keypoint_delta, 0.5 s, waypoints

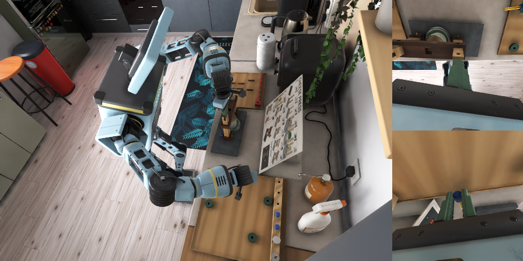R 41 1084 475, 6 92 38, -99 0 14, 16. L -17 894 721, 0 100 -1, -45 0 -89, 0. Base. Camera 2028, -14 81 57, 99 17 0

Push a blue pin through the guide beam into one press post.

R494438509466503500498504485 L500500500
